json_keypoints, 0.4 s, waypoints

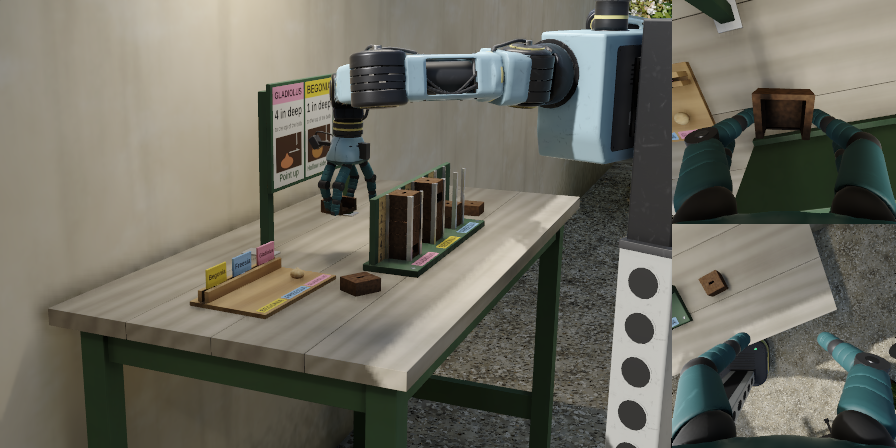R 353 -369 239, 25 0 -97, 1 -100 0, 69, tips 19 -43 131, 19 43 131, -19 92 115, -19 -92 115. L 419 322 112, 1 0 -100, 18 -98 0, 51, tips 19 33 130, 19 -35 131, -19 -65 131, -19 65 131. Base. Camera -868 1554 498, 71 -66 -24, -68 -73 0
{"right": {"points": [323.1, -369.0, 355.3, 353.0, -323.9, 239.2, 353.6, -413.3, 239.1], "thumb": [18.9, -42.7, 131.2], "index": [18.6, 42.8, 131.0], "middle": [-18.6, 91.9, 114.9], "ring": [-18.6, -92.2, 115.2]}, "left": {"points": [417.5, 322.3, 231.7, 425.5, 287.3, 111.8, 412.4, 357.1, 111.6], "thumb": [18.6, 32.7, 130.4], "index": [18.6, -34.6, 131.1], "middle": [-18.6, -65.1, 130.7], "ring": [-18.6, 65.2, 131.0]}, "base": [0.0, 0.0, 0.000]}

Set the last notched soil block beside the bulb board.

{"right": {"points": [322.8, -368.6, 355.4, 352.8, -323.9, 239.2, 353.4, -413.1, 239.3], "index": [18.6, 43.7, 131.4], "middle": [-18.6, 91.7, 115.1], "ring": [-18.6, -91.7, 115.5]}, "left": {"points": [340.1, 441.0, 263.2, 356.4, 419.0, 143.0, 321.6, 463.5, 143.4], "thumb": [18.6, 25.2, 129.1], "index": [18.6, -22.7, 129.4], "middle": [-18.6, -65.2, 130.6], "ring": [-18.6, 65.4, 130.6]}}
